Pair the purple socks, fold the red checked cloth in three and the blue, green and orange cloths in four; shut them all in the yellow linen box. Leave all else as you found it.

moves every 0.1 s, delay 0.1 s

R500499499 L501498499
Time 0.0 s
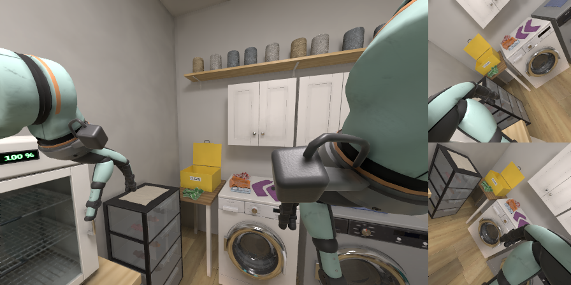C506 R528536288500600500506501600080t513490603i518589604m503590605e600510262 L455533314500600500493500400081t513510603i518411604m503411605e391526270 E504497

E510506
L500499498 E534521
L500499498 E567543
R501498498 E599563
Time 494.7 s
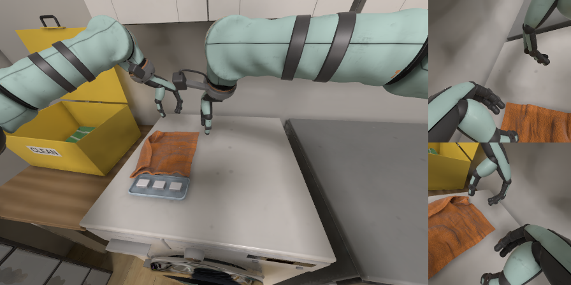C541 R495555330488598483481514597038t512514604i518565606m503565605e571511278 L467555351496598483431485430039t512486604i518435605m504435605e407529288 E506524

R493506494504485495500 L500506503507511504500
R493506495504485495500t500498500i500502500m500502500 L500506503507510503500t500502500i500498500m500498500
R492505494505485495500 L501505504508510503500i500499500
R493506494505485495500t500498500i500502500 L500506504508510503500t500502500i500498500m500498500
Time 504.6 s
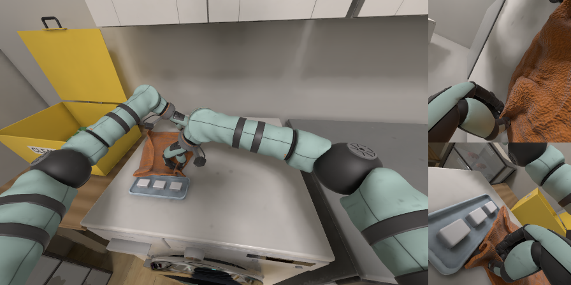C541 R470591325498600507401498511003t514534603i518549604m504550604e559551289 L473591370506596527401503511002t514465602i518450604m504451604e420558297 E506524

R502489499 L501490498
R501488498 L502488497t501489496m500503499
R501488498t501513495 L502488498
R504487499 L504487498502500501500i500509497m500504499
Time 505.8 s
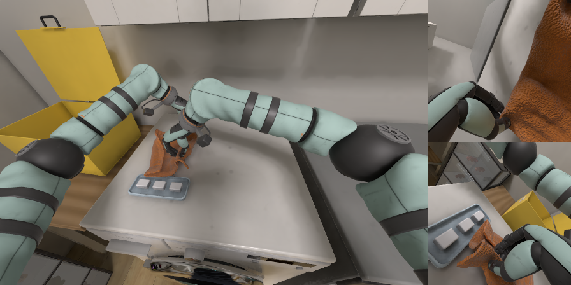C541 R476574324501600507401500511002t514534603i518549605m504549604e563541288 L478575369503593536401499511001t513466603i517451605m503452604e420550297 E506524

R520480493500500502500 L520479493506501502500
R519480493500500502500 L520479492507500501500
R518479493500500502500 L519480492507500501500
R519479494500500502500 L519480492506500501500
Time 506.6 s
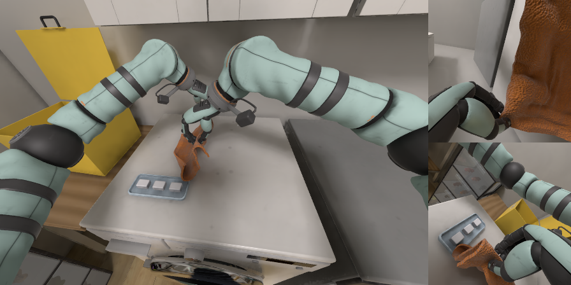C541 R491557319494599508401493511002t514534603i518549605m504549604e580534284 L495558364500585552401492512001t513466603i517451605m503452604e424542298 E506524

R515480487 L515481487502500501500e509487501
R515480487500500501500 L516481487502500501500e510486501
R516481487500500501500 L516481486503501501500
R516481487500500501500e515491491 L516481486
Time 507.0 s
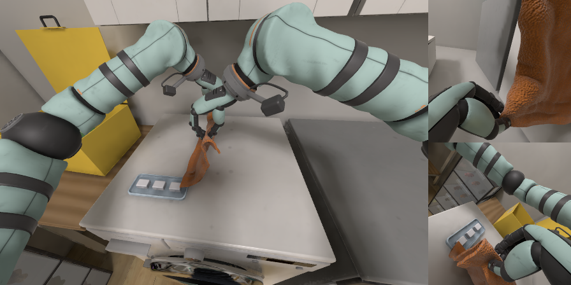C542 R498548313493599509401492511002t514534603i518549605m504549604e587530281 L502549359498583556401490511001t513466603i517451605m503452604e427536298 E506524

R513480487499500501500 L515480487502500501500
R506481488499500502500 L508481488
R499481489500500502500 L499481488501500502500
R495481489500500502500 L495480489
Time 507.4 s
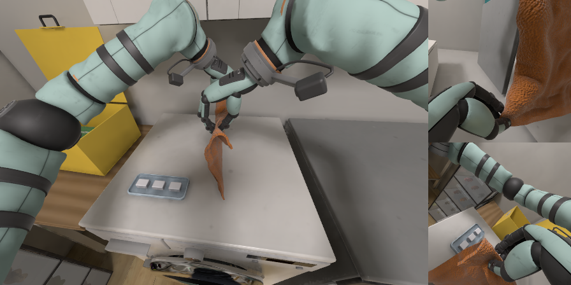C542 R503540308490599508401489511002t514534603i518549605m504549604e592525277 L507541353497581558401488511001t513466603i517451605m503452604e430530298 E506524

R493480489500500502500 L495480489500500502500
R494480489500500502500 L496481489500500503500
R495481489500500503500 L497480489500500503500
R495481489501500503500 L497480488500500502500
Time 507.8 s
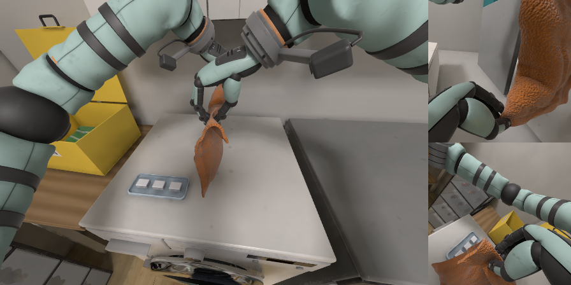C542 R501532304487599508402487511002t514534603i518549605m504549604e591521276 L506533349494581558402485511001t513466603i517452605m503452604e430525296 E506524

R496482490501499502500 L497482489501500502500
R497488493 L497489493
L499495497
hold
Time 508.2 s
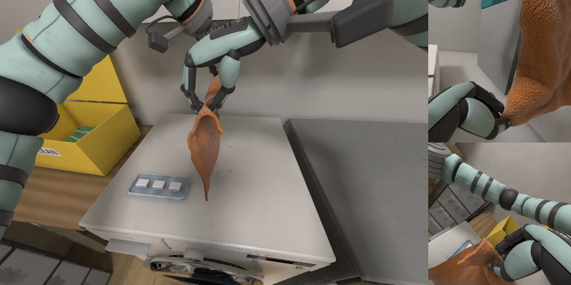C541 R499525300484598509402483510002t514534603i518549605m504549604e590518276 L504526345492580559402482511001t513466603i517452605m503452604e430520295 E506524

hold
hold
hold
R499499498
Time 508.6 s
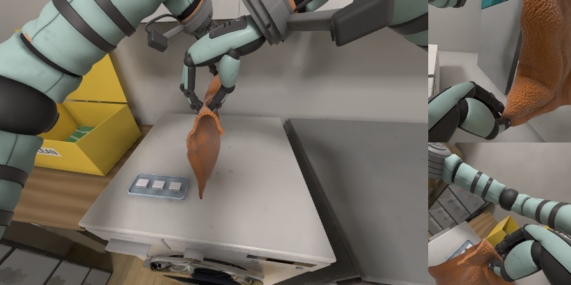C542 R499525300484598509402483510002t514534603i518549605m504549604e590518275 L504526345492580559402482511001t513466603i517452605m503452604e430520294 E506524

hold
hold
hold
hold
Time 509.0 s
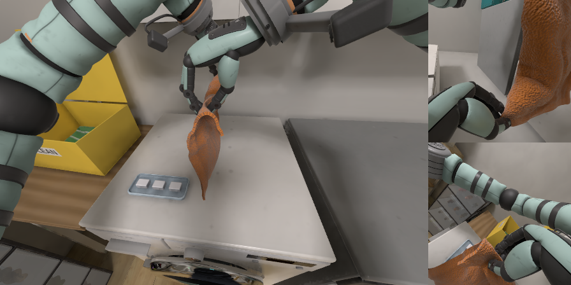C542 R499526300484598509402483510002t514534603i518549605m504549604e590518275 L504526345492580559402482511001t513466603i517452605m503452604e430520294 E506524

hold
hold
hold
hold
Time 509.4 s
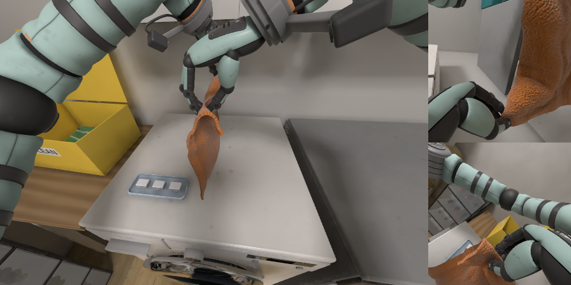C542 R499526300484598509402483510002t514534603i518549605m504549604e590518275 L504526345492580559402482511001t513466603i517452605m503452604e430520294 E506524

hold
hold
hold
hold
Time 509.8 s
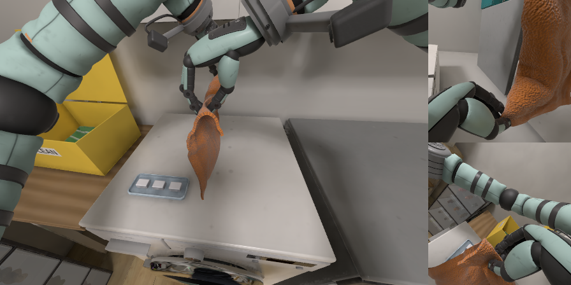C542 R499526300484598509402483510002t514534603i518549605m504549604e590518275 L504526345492580559402482511001t513466603i517452605m503452604e430520294 E506524

hold
R494508499500501503500 L494508500499500503500
R489518500500501506500 L488518501498500505500
R487522501501500507500 L485521502498499506500
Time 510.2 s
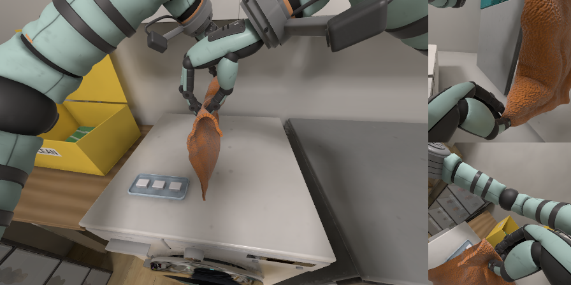C541 R497527300483598509402482511002t514534603i518549605m504549604e590519276 L503528345490581558403480511001t513466603i517452605m503452604e429521295 E506524

R486522502501500507500 L485520503499499506500
R486521501501500506500 L486521502499499506500
R489520500501500506500 L488520501498499506500
R499515499 L498514499
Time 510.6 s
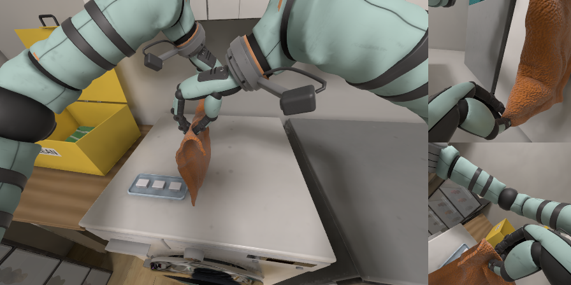C542 R491537301473596510405472511002t514534603i518549605m504549604e591528279 L497538347483581557405472511001t513466603i517452605m503452604e425524295 E506524

R510509497 L510508498498500501500
R516506497 L516505497498500501500
R516506497 L517505497
R515506497 L515506497499499500500
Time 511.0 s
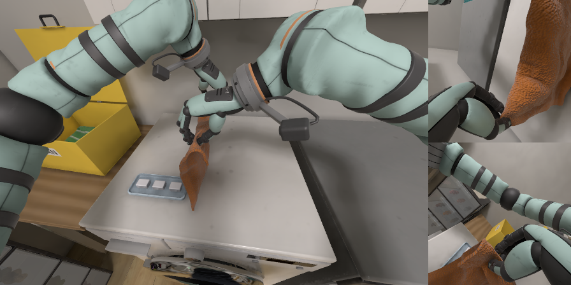C542 R494543301470595511406469511002t514535603i518549605m504549604e595533278 L499543347479582554406469511001t514466603i517452605m503453604e428526296 E506524

R515506497 L514507497
R516508497 L516508497499500499500
R517510497499500499500 L517509497498500499500
R517511497498499498500e514506491 L518510497498499499500
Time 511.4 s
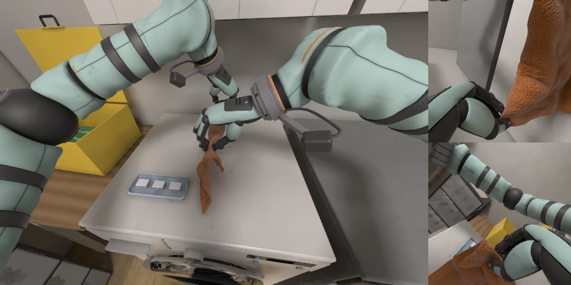C542 R501547300470595511406469511002t514535603i518549605m504549604e601537275 L506547346479583552405469511001t514466603i517452605m503453604e433527297 E506524

R517510497 L518510497499499498500
R517510496499500498500 L517510496499500498500
R517511497499500498500 L517511496498500498500
R518513497499500497500 L517513497498500498500
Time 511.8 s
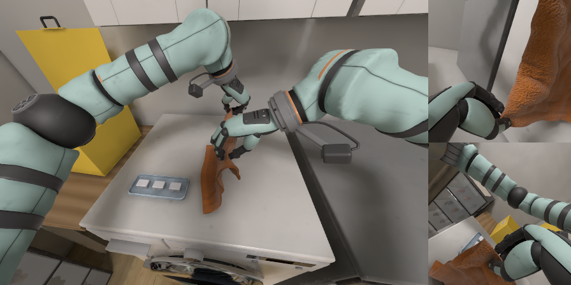C541 R508552300472596509405471511002t514535603i518549605m504549604e608539271 L514553345480584550405472511001t514466603i517452605m503453604e438530299 E506524

R518515497499500497500 L518515497498500497500
R518516497499500497500 L519516497499500496500
R518516497499500496500 L518516497499499496500
R518516497499499496500 L518516497498499497500
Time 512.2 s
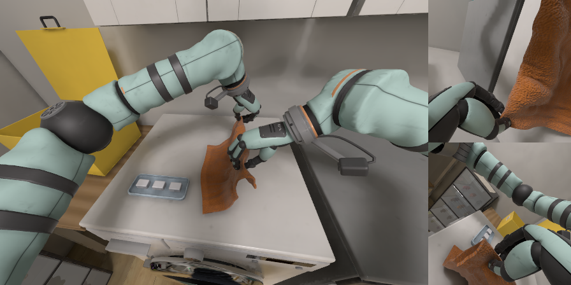C541 R517560299476597507404475512002t514534603i518549605m504549604e613543265 L522560344484587547404476511001t513466603i517452605m503453604e443534300 E506524

R518516497499499496500 L518515497498500497500
R519516497499500496500 L518515497498500497500
R518516497499500496500 L518516496498500496500
R517515497499500496500 L517515496498500495500
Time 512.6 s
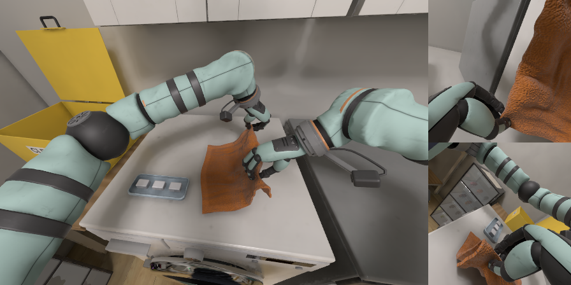C541 R526567298481598506403480512002t514534603i518549605m504549604e618545260 L531567343487589544403480511001t513466603i517452605m503453604e449539300 E506524

R516514497498500495500 L516513497498500495500
R516513497498500494500 L516513498498500495500
R516513497498500494500 L516513497497500495500
R516513497498500495500 L516513497497499495500
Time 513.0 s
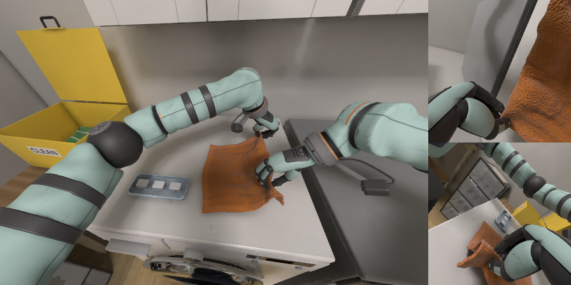C541 R534575297488599503402487512002t514534603i518549605m504549604e622546255 L539575342493591541401488512001t513466603i517451605m503453604e454544300 E506524

R515513497498500495500 L515513497498499495500
R510511498498499496500 L510511497498500495500
R505509499499500497500 L504509499
R502509499500500497500 L502508499499500497500e503505500
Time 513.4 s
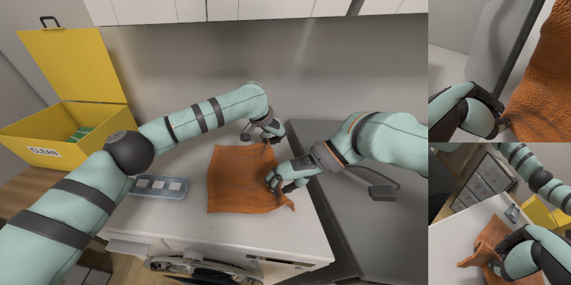C541 R540581296494600500401494512002t514534603i518549605m504549604e624547252 L546581342499593537401495511001t513466603i517451605m503452604e458549300 E506524

R502508498500500497500 L502508498498500497500
R502508498500500497500 L502508498498500498500
R502508499500500497500 L502508498498500498500
R501504499 L500504499
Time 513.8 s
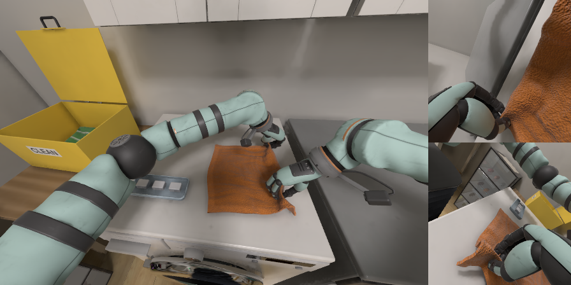C541 R542585296498600500401498512002t514534603i518549605m504549604e624548252 L548586341503594534401499511001t513465603i517451605m503452604e458552299 E506524

L499500499
R499498499
hold
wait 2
R498499500 L498498499
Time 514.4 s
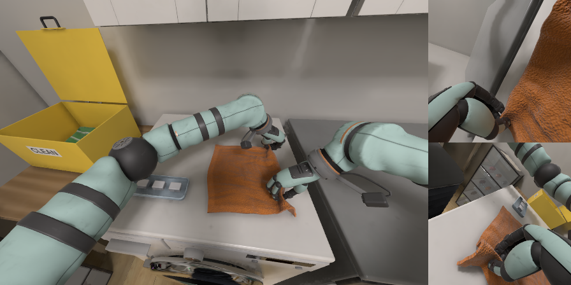C541 R543587296500600500401500512002t514534603i518549605m504549604e624548252 L548587341504594533401500511001t513465603i517451605m503452604e459553299 E506524

hold
L498498500
hold
R499498499
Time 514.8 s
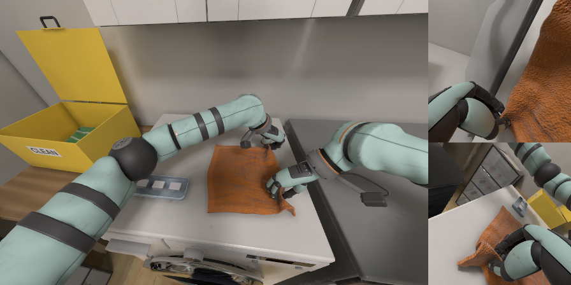C541 R542587296500600500401500512002t514534603i518549605m504549604e624549252 L548587342504594533401500511001t513465603i517451605m503452604e458553299 E506524

hold
R499500499 L499501498
R499504499 L499505499
R499508499 L499508499
R499509499 L499508499
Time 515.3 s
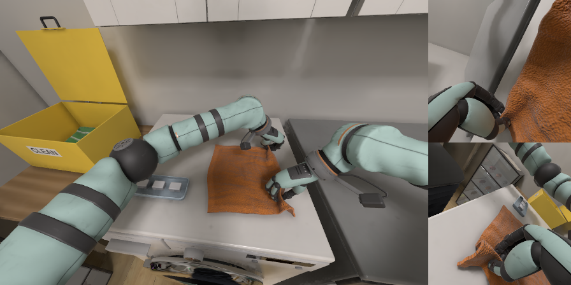C541 R542589296500600500401500512002t514534603i518549605m504549604e624549252 L548589342504594533401500511001t513465603i517451605m503452604e459554299 E506524

R498505499 L499507500
R499501499 L498504500
Ri499490497m500496499 L498502500
L499501500
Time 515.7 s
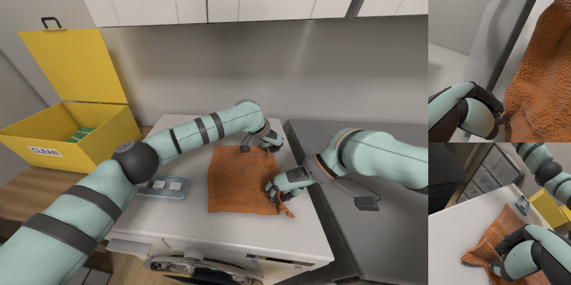C541 R542591296500600500401500512002t514534603i518549604m504549604e624551253 L548591342504594534401500511001t513465602i517451605m503452604e459556300 E506524

R499500500
R499501500i499490496
R500501500t501512496i499491497 Lt501490496i500509497m501503499
R502500500t500506498i499495498m500498499 L501502500t501496499i500505499m501501500
R503500500t499495500i500503500m500503500 L502501499t500506501i501498500m500496500
R503501499t499492501i500505500m500504501 L503501499t500509502i501496501m500495501
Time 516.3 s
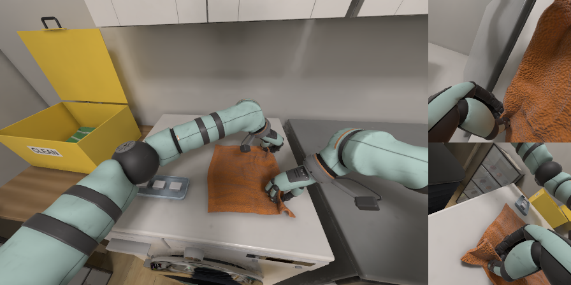C541 R543591296500600500401500512003t514533603i518549605m504549604e624551253 L548591342504594534401500511002t513466603i517451605m504452605e459556300 E506524

R504501499t499490501i500506500m500506501 L503501500t500511502i501493501m500493501
R504500499t499488501i500509501m500508501 L502501500t501513501i500492500m500493500
R503500499t500488501i500508501m500508501 L502501499t501513501i500495500m500495500
R503500499t500486500i500510500m499510500 L502501499t502516501i500493500m500494500
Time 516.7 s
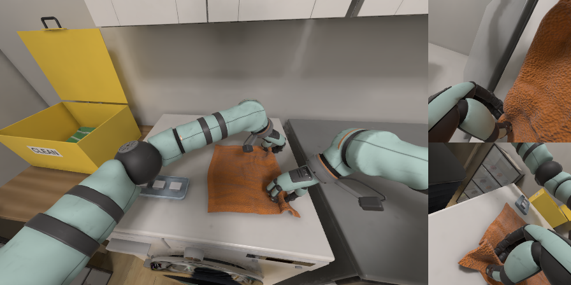C541 R544591296500600500401500512016t512525604i517555605m504555605e625551251 L550591342504594533401500511016t512473604i518445606m504445605e461555299 E506524

R503500499m499509500 L502501500i500497500m500497500
R502500499t501487500i501512500m499512500 L501501500t503516500i500493500m500493500
R502500499m500509500 L501501500t503512500i500496500m500496500
R502500499t502489500i501511500m500511500 L501501499t503515500i500492500m500492500
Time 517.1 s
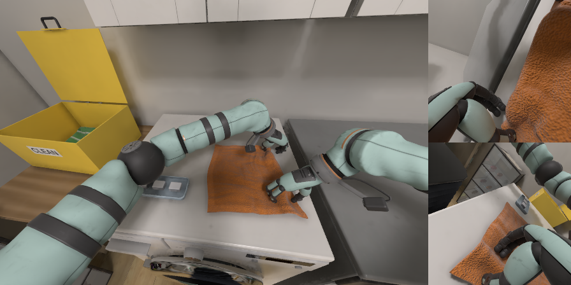C541 R546591296500600500401500512039t511513604i518564605m503564605e625550250 L551591342504594534401500511033t511485604i518439605m503439605e462555299 E506524

R502500499i500508499 L500501499t503512500
Lt503510500m500496500
Rt501506500i499497500m501500500 L499501500t503506500
Rt501515499i499490500m501495500 Lt503502500
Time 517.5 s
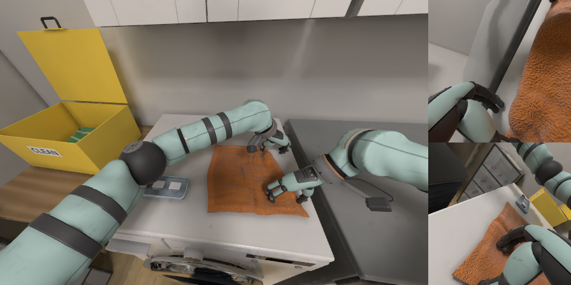C541 R547591296500600500401500512056t512505604i518574604m503574604e626550249 L552591341503594534401500511052t512497604i518432605m503432605e463555298 E506524

Rt501522498i499485500m500492500 Lt503500501
Rt501519498i500487500 Lt503498501
R499496500t501511499m500493500 L498497500t503497501
R499489500t500503500i500495500m500494500 L498490500t503496501
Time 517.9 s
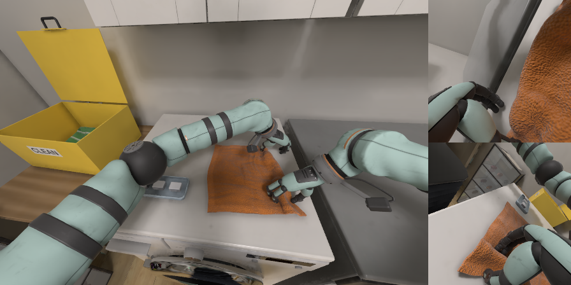C541 R547591296500600500401500512028t513523603i517561605m503567604e626550249 L552591341503594534401499511053t513497604i518431605m503431605e464555298 E506524

R500483499t500499501 L499484499t503495500
R499481498t500498501i500499500m500497500 L499481498t501495500
R495483497t500497501i500501500 L493483499t498498500i500503500m500502500
R488488497t499492501i500506501m500503501 L485488502t497499500i500499500m500499500
